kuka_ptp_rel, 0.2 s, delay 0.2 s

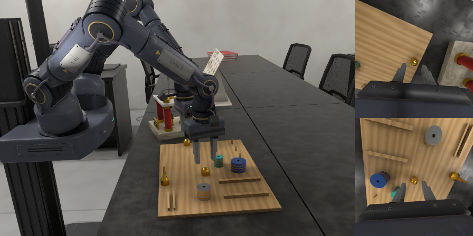R joints 22 49 21 88 -47 52 -87, 525 -269 67, 0 0 -100, -94 -34 0, 42. L joints -31 60 -5 88 -20 44 64, 469 -31 69, 0 0 -100, -34 94 0, 42. Torso joints 504. Base. Camera 481 -1149 483, -4 95 -31, 100 2 -6

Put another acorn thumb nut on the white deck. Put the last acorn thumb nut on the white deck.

R: PTP_REL {A1 0.02, A2 1.84, A3 -0.98, A4 -0.27, A5 -0.96, A6 -1.74, A7 0.58}
L: PTP_REL {A1 0.33, A2 1.96, A3 -0.40, A4 -0.28, A5 -0.17, A6 -1.80, A7 0.12}
